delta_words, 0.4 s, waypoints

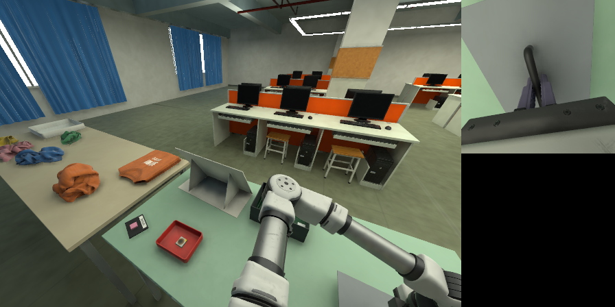R 435 607 112, 1 100 0, -48 0 -88, 11. Base. Camera 670, 0 51 86, 100 0 0

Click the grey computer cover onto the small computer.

R left 47 up 77 away 102 tipaway 0 close 11 B500500500
